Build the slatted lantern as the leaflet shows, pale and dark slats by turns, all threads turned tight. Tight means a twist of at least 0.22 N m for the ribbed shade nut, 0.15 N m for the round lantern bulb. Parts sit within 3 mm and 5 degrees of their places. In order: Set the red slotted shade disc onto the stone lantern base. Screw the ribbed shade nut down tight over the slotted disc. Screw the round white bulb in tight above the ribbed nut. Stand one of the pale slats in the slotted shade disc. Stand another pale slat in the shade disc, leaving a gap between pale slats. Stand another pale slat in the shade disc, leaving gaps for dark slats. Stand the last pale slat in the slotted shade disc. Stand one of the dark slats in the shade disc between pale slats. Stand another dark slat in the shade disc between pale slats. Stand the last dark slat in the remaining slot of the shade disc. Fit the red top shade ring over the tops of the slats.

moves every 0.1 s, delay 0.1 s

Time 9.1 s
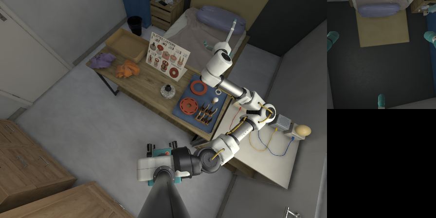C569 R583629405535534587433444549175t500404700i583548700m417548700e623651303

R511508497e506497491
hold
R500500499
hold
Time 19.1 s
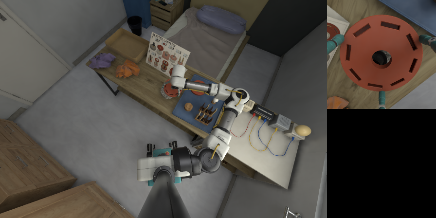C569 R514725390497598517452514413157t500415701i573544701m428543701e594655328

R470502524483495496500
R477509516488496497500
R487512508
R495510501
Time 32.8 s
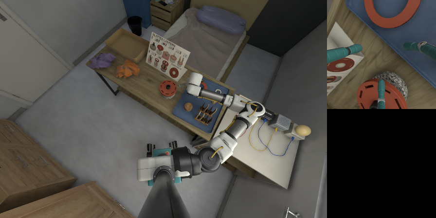C569 R554732395502590544464541417084t500455699i544525700m457525700e622661304

R567506497500499492500t500503500i496498500m504498500e524496465
R567507497499499492500t500515498i483491497m516491497e521494467
R567506498498499493500t500502500i497499500m503499500
R567505498496499494500t500496501i502501501m498501501
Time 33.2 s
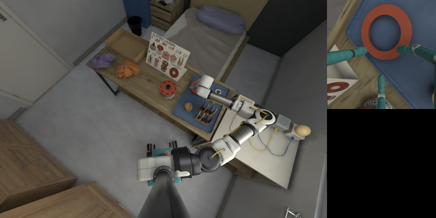C569 R577734394509589544469544416057t500466698i530518698m470517698e629660293

R567505499491499496500t500492501
R567505500485498498500
R567504501481498501500
R566504502478498504500
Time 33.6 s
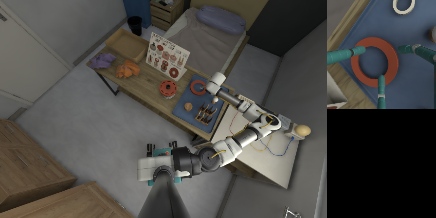C569 R597737394512593534472536411072t500458699i537521700m463521700e631659289

R565506502478498506500
R564509502478498507500e483497530
R556517501483498507500
R547523500487498506500
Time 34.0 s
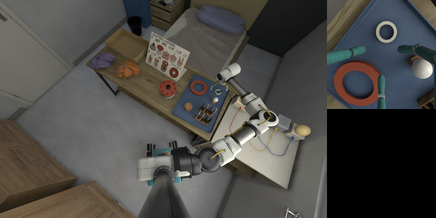C569 R618740394504599509472510404072t500458699i537521700m463521700e628657294

R530525499
R515521498
R504513498
R500505498500500499500
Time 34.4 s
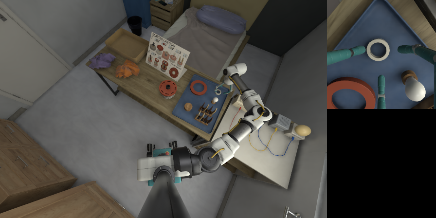C569 R628748393499600500474500404072t500458699i537521700m463521700e624659300

hold
hold
hold
hold
R499504502t500501500i499500500m501500500
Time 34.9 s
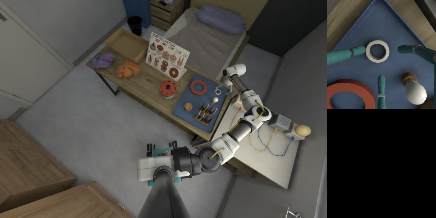C569 R628749393500600500474500404072t500458699i537521700m463521700e623660301

R499511505t500503500i498499500m502499500
R499520506t500506499i492495498m508495498
R498525505t500502500i498499500m502499500
R499523502t500505499i494497499m506497499
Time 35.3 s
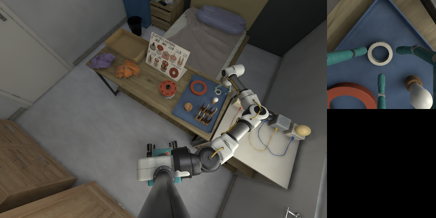C569 R628755395500600500474500404061t500462699i532518699m469518699e621662303

R499518500t500499501i502501501m498502501
R499509499
R499504498
hold
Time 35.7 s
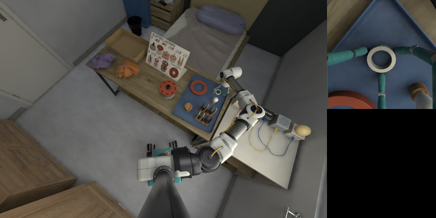C569 R628760395500600500473500404064t500461700i533519700m467520700e620664305

Rt500503500i497498500m503498500
Rt500509500i495498500m507495500
Rt500506500i495498500m504497500
Rt500506500i495497500m505497500
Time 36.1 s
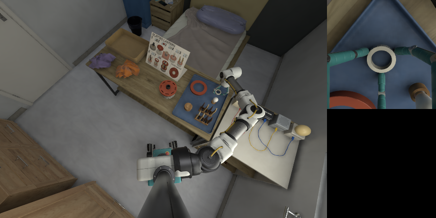C569 R628760395500600500473500404055t500467700i530517700m471517700e620664305

Rt500502499i498499499m502499499
Rt500514496i484490495m517490495
Rt500525492i469482489m531482489
Rt500532489i459476484m541477483
hold
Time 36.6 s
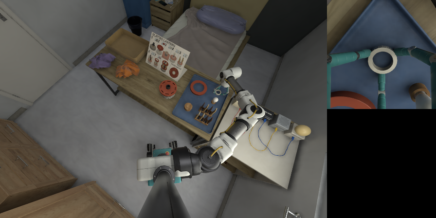C569 R628760395500600500473500404049t500472698i528517699m473516699e620664305

Ri460476484
Rt500529491m540476483
Ri459476483
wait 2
R498489499
R494480498501499499500e503492497
R479469498505497497500e511486487
